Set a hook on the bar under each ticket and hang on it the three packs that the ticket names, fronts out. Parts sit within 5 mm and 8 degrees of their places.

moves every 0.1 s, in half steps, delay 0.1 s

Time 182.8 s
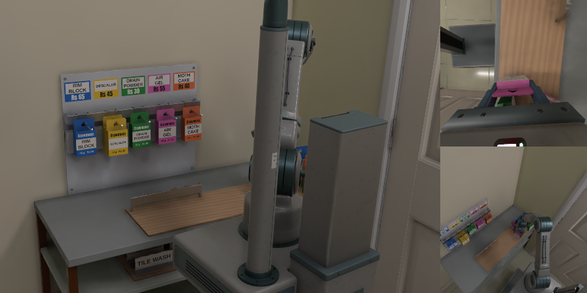C520 R542687680480597484439500579063e550563633

R440444508500538500500
R413442513500556500500e444462461
R397446514500568500500
R389448515500574500500
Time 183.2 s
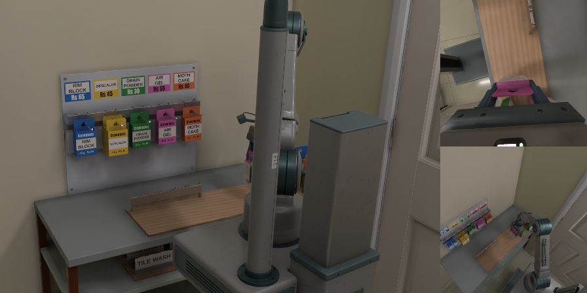C520 R528676682476597491466500594063e543556627

R389448517500576500500
R391448517500576500500
R391448517500574500500
R391448517500574500500
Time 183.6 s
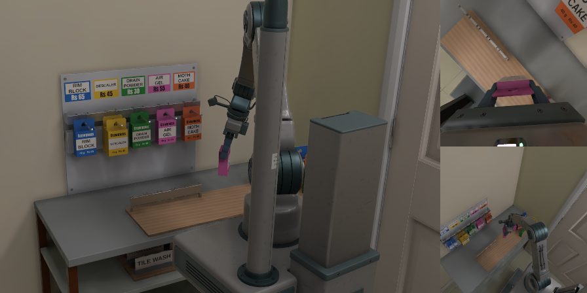C520 R505665685475597505519500598063e530550618

R393448517500574502500
R397452514500574502500
R403454514500570500500
R417460512500558500500
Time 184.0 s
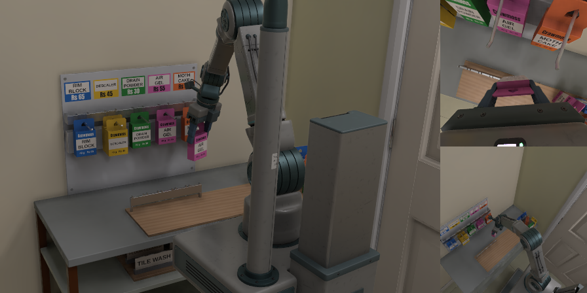C520 R483655688481597517566500575063e516548609

R435468511500546500500
R458478506500532500500
R474488503500520500500
R488494501500510502500
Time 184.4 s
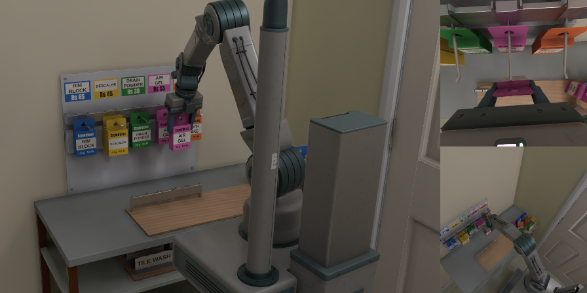C520 R471649690487597522585499553063e506549605

hold
hold
hold
R495506511
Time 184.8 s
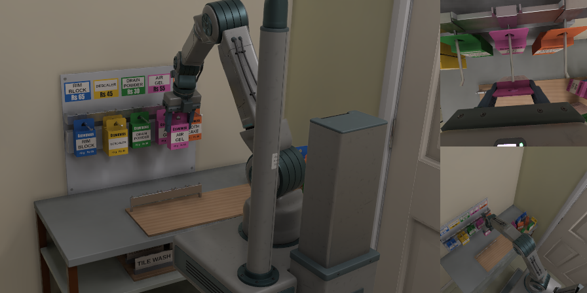C520 R470648690487597523586500550063e505549604

R492510521500500498500
R487514529e476520520
R483514530
R479510534
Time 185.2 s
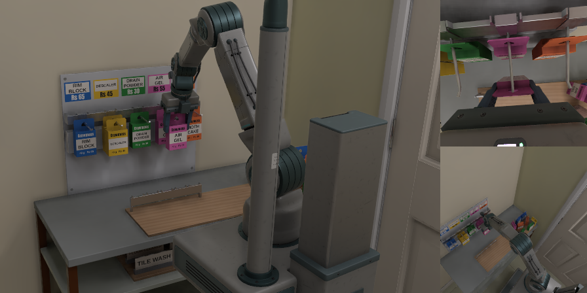C520 R468650694488597522586500550063e502552607

R480506538
R480504538
R481502534
R486502523
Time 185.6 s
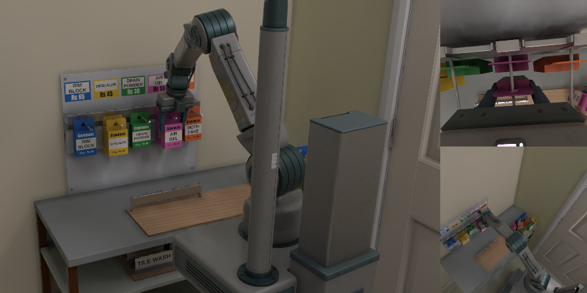C520 R463652702487597522586500550063e498557613

R493504513
R499502506
hold
hold
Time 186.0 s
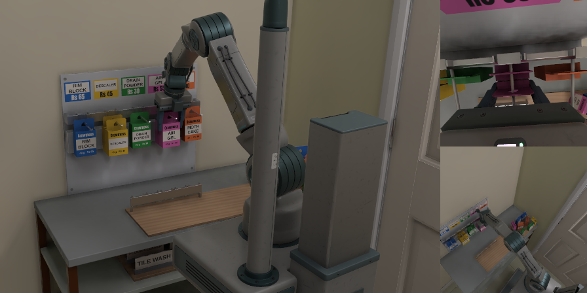C520 R462652704487597522586500550063e497559616

hold
R500502500500500500512
R502500498
R505496489
R512486479
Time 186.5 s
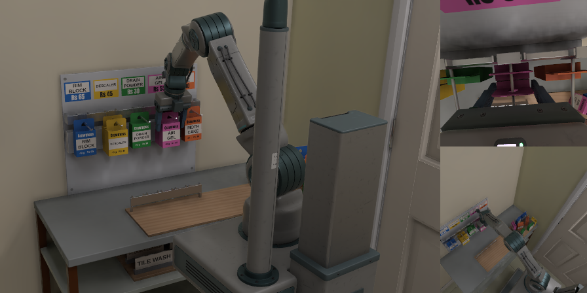C520 R462652704487597522586500550075e497559616

R528474455500502500500
R542464438500504500500
R565462427500516500500
R586470431500532500500
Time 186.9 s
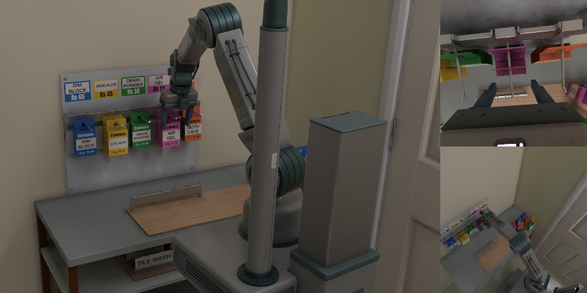C520 R469647694488597523588500548075e501552608

R604490455498552500500
R613510483498570500500
R612530513498580500500
R605542530500582498500e464524526
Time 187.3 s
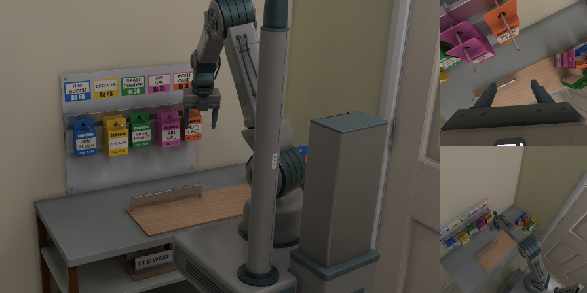C520 R490646687497597526600500510075e509545598

R602548540500584498500e452538545
R597550545500584500500e451548557
R599550546500584500500e459556568
R597550545500584500500
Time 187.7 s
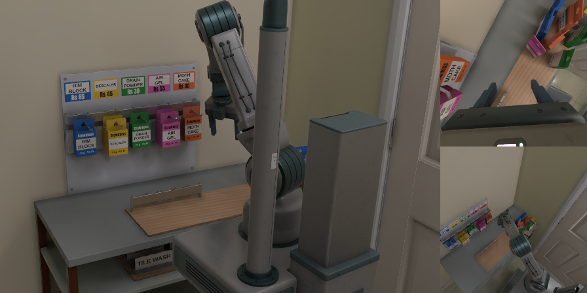C520 R511656696512597522587500451075e501551606

R595550545502584498500
R593548543502582498500
R586544538500574500500
R574538533500564500500
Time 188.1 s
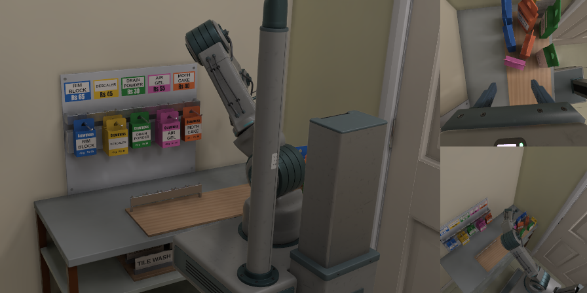C520 R531666705524596512544500410075e494566622

R553528523502546500500
R532518515502528500500
R515506507502514500500
hold
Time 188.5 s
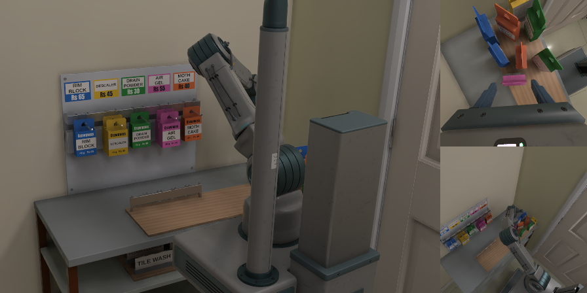C520 R541671709526597505516501401075e496576633

hold
R500500498
hold
R502510500
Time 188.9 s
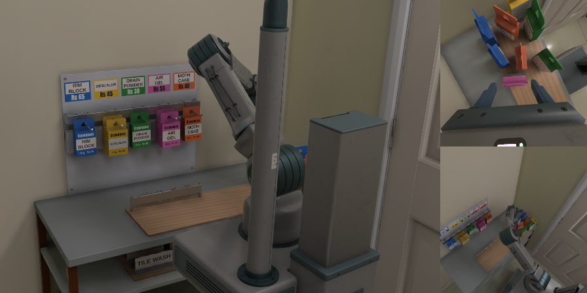C520 R541671709526596505515501401075e496577633

R502522500
R502544498
R500558500
R500562500
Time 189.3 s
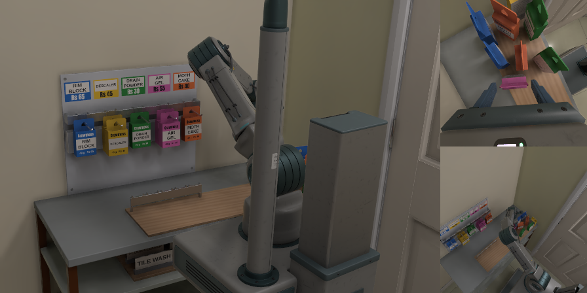C520 R542678709526596505515501401075e496579635

R500554500500500500497
R500540500
R500524500500500500497
R500510500
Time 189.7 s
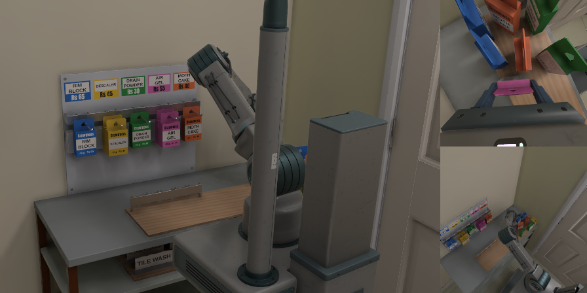C520 R542688709526596504515501401068e495584638

R500502500500500500497
R500500500
R500500500500500500497
hold
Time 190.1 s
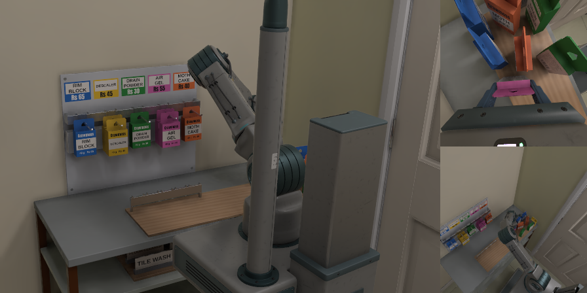C520 R542689709526596504515501401064e495585639

R500498500
R498486498500498500497
R492470497500492500500
R469452489500474500500
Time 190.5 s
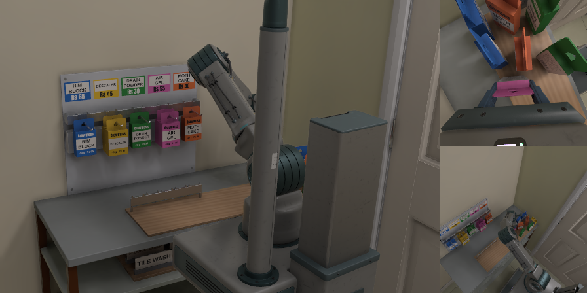C520 R541687709526596505516501401063e495584639

R444442481500454500500
R419440474500434500500
R404442467498420500500
R398446466498414500500e504426423
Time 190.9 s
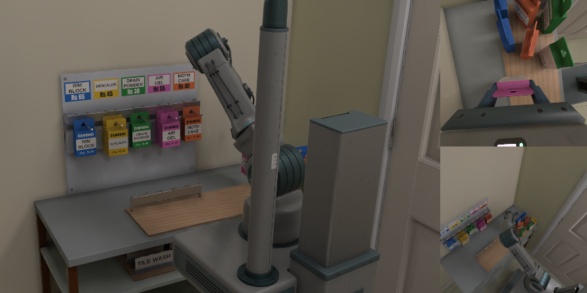C520 R528676705522596514551501414063e494572628

R396446466500414500500
R394446464500414500500
R394444464500414500500
R396446462498416500500
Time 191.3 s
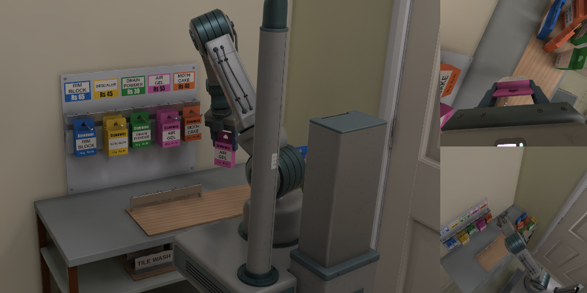C520 R506664697510596524592500461063e497558613

R394446462498416500500
R394448466500416500500
R399452472500420500500
R412462485500434500500
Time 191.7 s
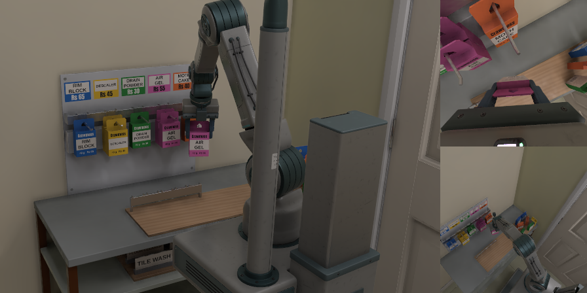C520 R484653689495597526598499520063e504549603

R428474499500450500500
R451488509500470500500
R471498513498486502500
R489500509
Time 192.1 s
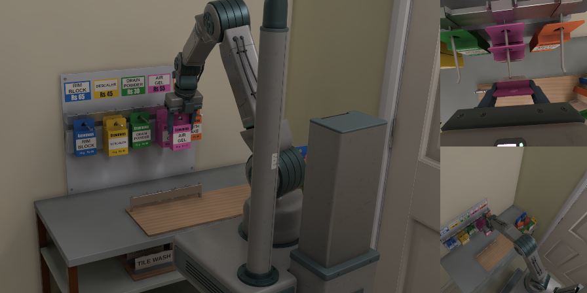C520 R471648689488597523587499550063e506548603

R498500504500500500500
R500500500
hold
hold
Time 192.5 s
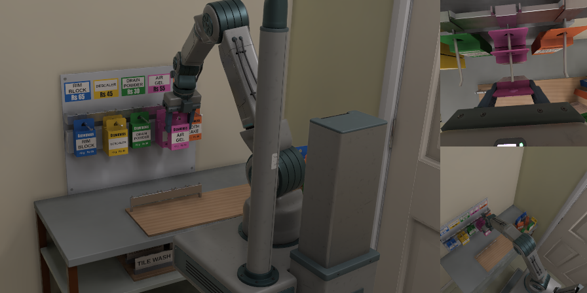C520 R470649690488597523586499550063e505549605

hold
R495502509
R492506517
R488510523
R486512525
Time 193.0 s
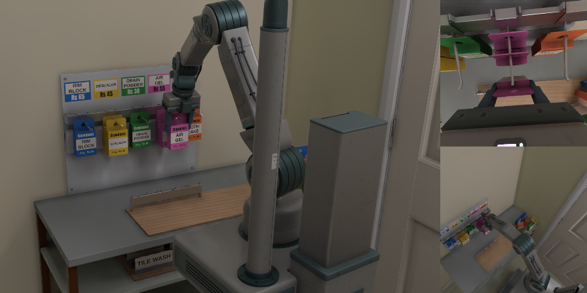C520 R469649692488597523586499550063e504550606

R486512525
R488512523
R491510515
R493506509
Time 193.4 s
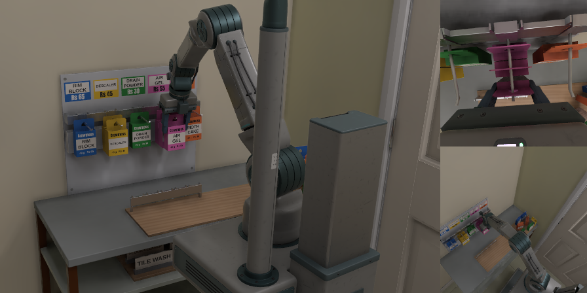C520 R466652697488597522587499550063e502554611

hold
hold
hold
R500500500500500500512
R502500498
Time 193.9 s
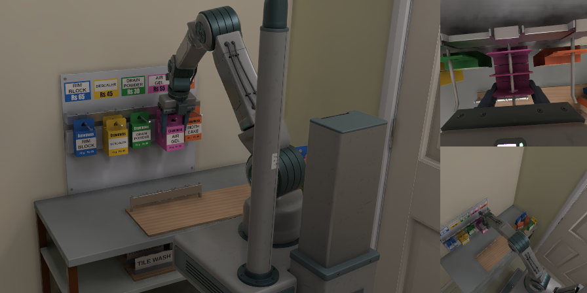C520 R466653698488597522587499550063e501555612

R507494489
R516486474
R531472451
R548462433500502500500
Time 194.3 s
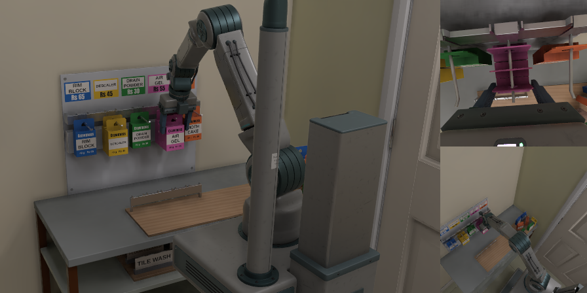C520 R467651695488597523586499550075e502553610

R575460424500504500500
R596470430500506500500
R614492458498510500500
R624512490498514500500
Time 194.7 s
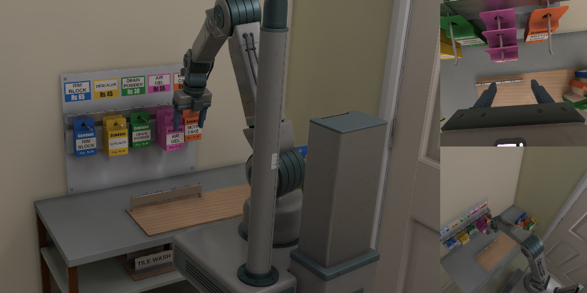C520 R481644681488596524588499548075e514543596

R625532520498516500500
R618542537500516498500
R615550547500516498500
R614550551500514500500
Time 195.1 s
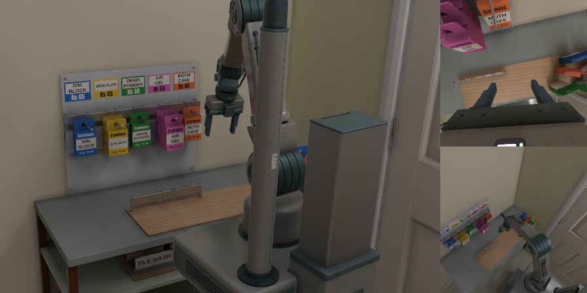C520 R507649684490597524592500539075e521542598

R616550551500516500500e515528569
R613548549502516500500
R611548549502516500500
R613548549500516500500
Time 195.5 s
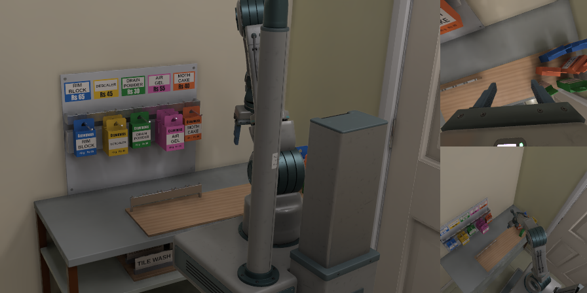C520 R530660694493597525596500528075e525547612

R605546546500514500500
R590540539500512500500
R565528528502510500500
R540516518
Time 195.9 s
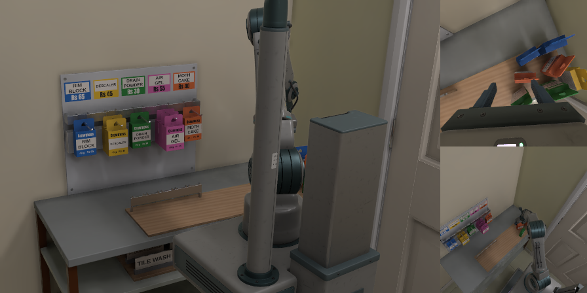C520 R552669704495597525598500518075e533555625

R517506508
hold
hold
R500500500
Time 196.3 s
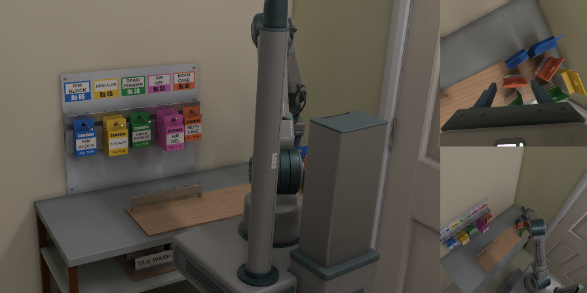C520 R557672706496596526599500516075e536558628

R500502500
R502518500500502500500
R504536498498502498500
R504562500
R500576500500500500497
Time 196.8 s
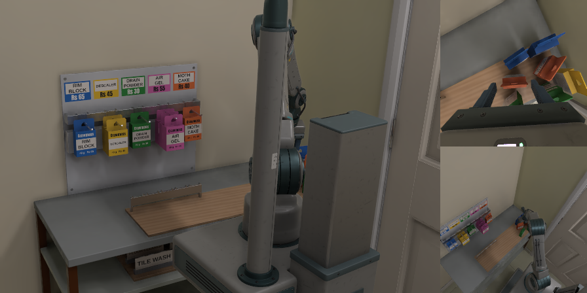C520 R558675706496597526599500515075e536559630

R500566500500500500496
R500540500500500500497
R498518500
R500506500502500500497
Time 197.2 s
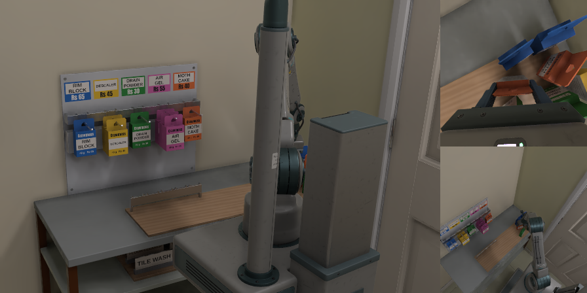C520 R558688706497597525599499515068e539565636

hold
R500498500500500500497
hold
R500498500
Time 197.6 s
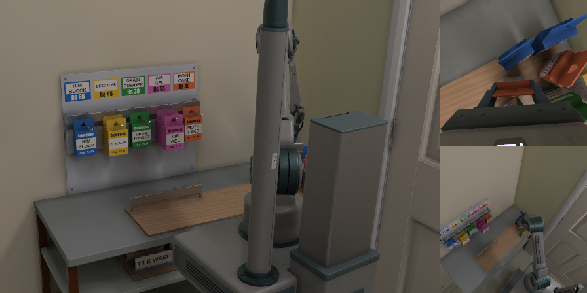C520 R558689706497597526599499515064e539566637

R498486498500500500497
R492470499500498500500
R464452498500494500500
R435440496500490500500
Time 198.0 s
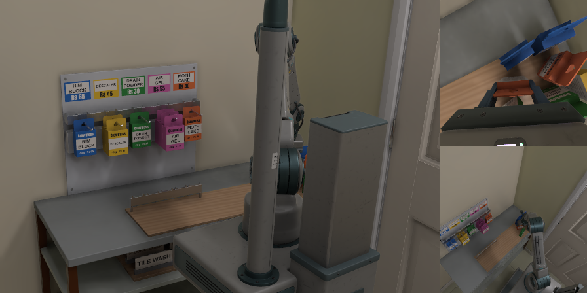C520 R557686706497597526599499516062e538564635

R405434495500486500500e442464458
R389436493500482500500e437468456
R381440494500480500500
R381440494500482500500
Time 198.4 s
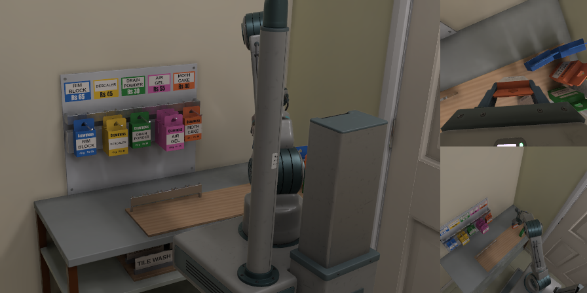C520 R540673705494597525597499525062e528557627

R381440494500482500500
R381440492498480500500
R383442494498480502500
R391444495500482502500
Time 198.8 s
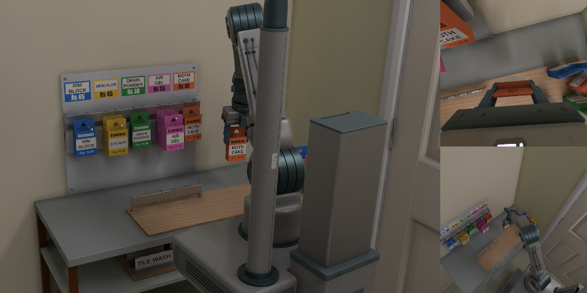C520 R514661703491597524592499538062e518552618

R407452495500486500500
R423460496500488500500
R447474497500492500500
R470484499500494500500
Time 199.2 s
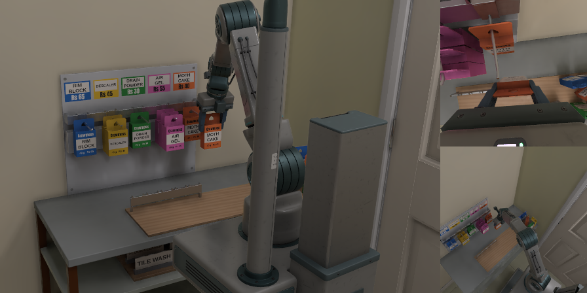C520 R494650702488597523588500548062e512550612

R486492499
hold
R500500500500500502500
hold
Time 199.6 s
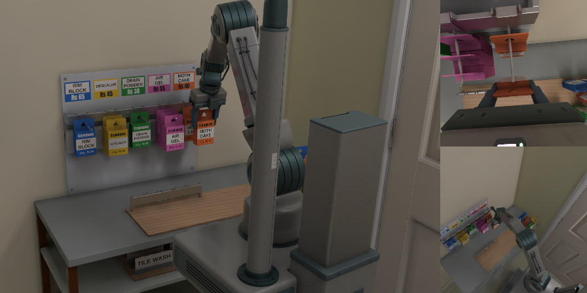C520 R490648702488597522586499550062e511550612

hold
R495504509
R490508519
R485512530
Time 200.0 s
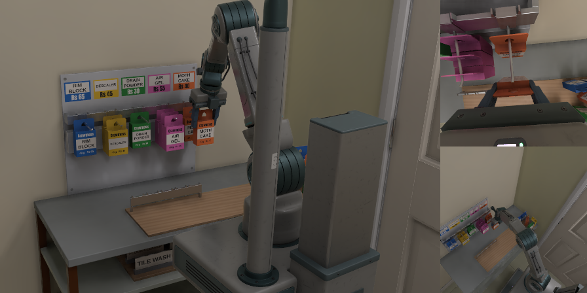C520 R490648702487597522586500550062e511551612

R483512534
R479512536
R477508536
R477504536
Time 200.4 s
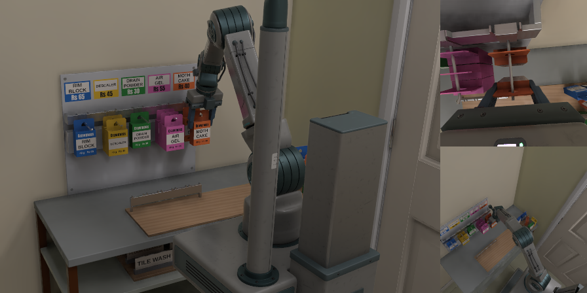C520 R486651709487597522586500550062e508555618

R481500534
R488502525
R493504515
hold
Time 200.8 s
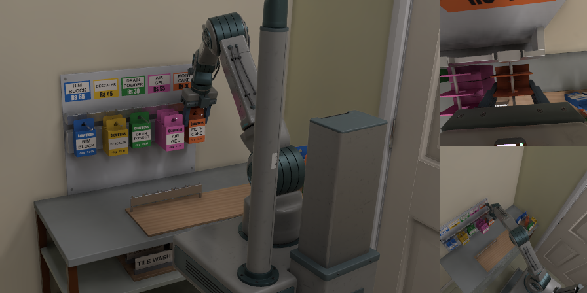C520 R482652716487597522586500550062e506560623

hold
R500500500
hold
R500500500500500500513
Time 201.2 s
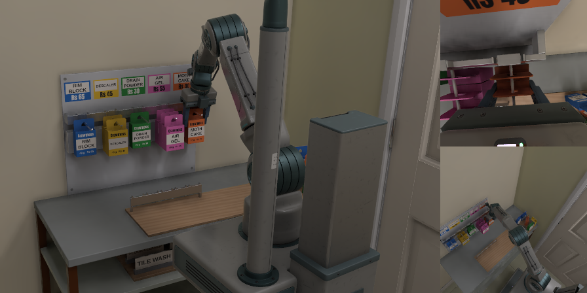C520 R482652716487597522586500550062e506561624

hold
R502498498
R505490491
R512478479
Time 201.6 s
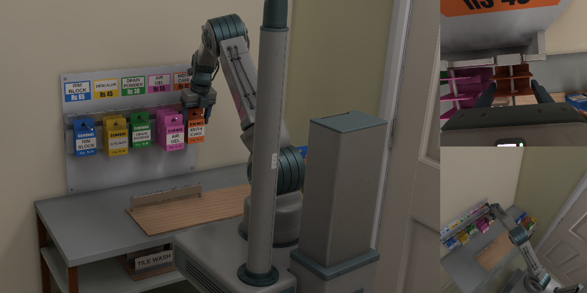C520 R482652716487597522586500550075e506561623

R524456459
R534438442500502500500e522448438
R548430435500512500500
R556438440500526500497
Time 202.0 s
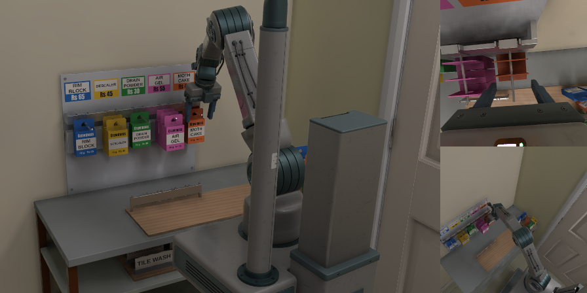C520 R487644709487596523587500550075e509553615

R571468465498550500500
R580500492498574500500
R580528516498592498500
R579540526498600498500
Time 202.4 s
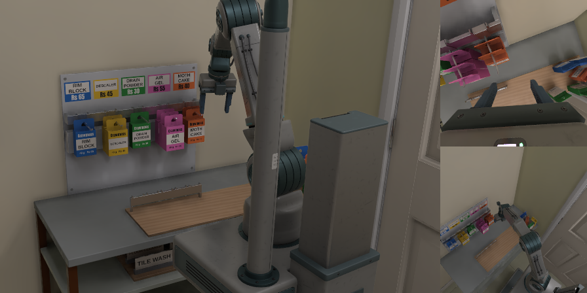C520 R501636701494596526598501518072e512546605

R579546530500602500500
R579548530500602500497e445554552
R577546529500602500497
R575546529500600498500
